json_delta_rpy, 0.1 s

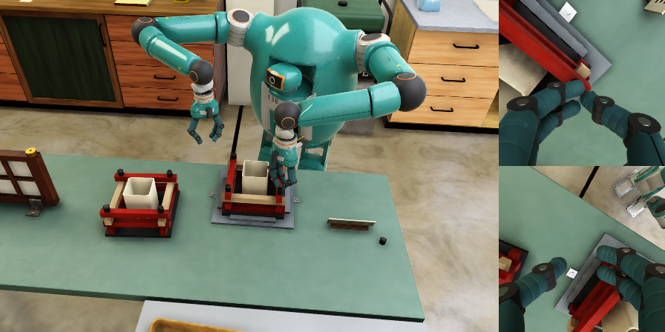R 372 -189 156, 1 0 -100, -80 59 -1, 30, tips 0 -24 146, 12 23 147, -12 23 146. L 461 115 148, 0 1 -100, 51 86 1, 0, tips 0 7 145, 12 -6 146, -12 -8 146. Base. Camera 1279 377 945, -69 -31 -65, -42 91 1

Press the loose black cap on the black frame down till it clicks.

{"left": {"position": {"x": -2.0, "y": 14.0, "z": -1.5}, "rotation": {"roll": 0.1, "pitch": 0.3, "yaw": -2.0}, "grip": 0.23, "thumb": {"thumb_x": 0.0, "thumb_y": 1.0, "thumb_z": 0.1}}}
